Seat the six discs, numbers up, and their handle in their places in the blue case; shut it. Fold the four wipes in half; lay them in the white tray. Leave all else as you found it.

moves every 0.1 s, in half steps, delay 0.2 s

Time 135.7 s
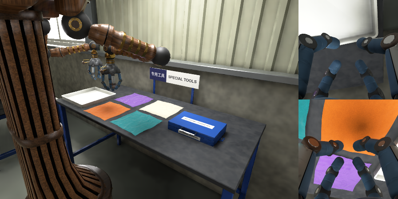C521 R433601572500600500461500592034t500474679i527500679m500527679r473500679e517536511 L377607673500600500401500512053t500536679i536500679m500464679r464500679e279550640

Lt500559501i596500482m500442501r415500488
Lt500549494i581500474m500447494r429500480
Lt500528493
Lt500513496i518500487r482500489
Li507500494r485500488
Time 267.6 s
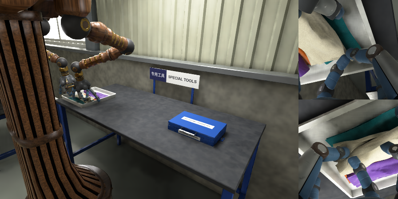C521 R371636603506597524524476594000t500491675i616500677m500510674r384500677e463528572 L330635627505599513466514407000t500507675i616500677m499491672r384500677e239509620

R499496498t500512491i505500498m500480485r496500498 L499496498t500486490i504500498m501517488r496500498
Rt500496499i515500492m500499497r485500492 L497496499t500500498i516500491m501504498r483500491
Rt500482503i523500487m500517503r474500484 Lt500513503i524500486m501490505r476500485
R501496497t500478505i520500487m500523506r479500487 L499498498t500516504i520500487m501486507r479500486
Rt500481504i516500488m500522506r485500489 L499498498t500514504i515500488m500485507r486500489
Rt500492502i509500492m500511503r492500494 L497498499t500506501i509500492m500492503r491500493
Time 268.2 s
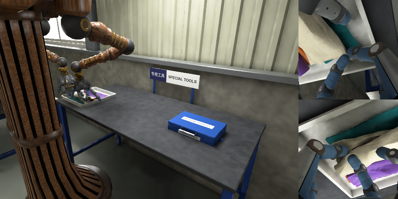C521 R371635603506597524524476594017t500480676i634500667m500516674r365500666e463528572 L330634628505599513466514407006t500514676i635500667m500488674r366500667e239508620

R498496496t500499500i506500495 L497496499t500501500i506500495m500498501
R497496493
R494496487 L498494496
R492496486 L496494495
R492496486 L496494495
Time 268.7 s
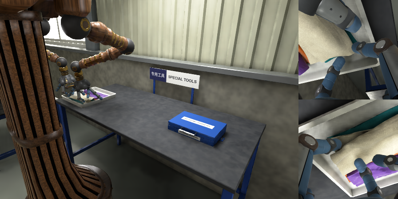C521 R371635603506597524524476594044t500468679i646500657m500532679r355500658e463528572 L329634628505599513466514407027t500523679i646500657m500477679r354500658e239508620

R493496485 L497494497
R493498485e489498505 L497494497
R492498486 L496494495
R492494486 L494492496
R496482486 L495482498
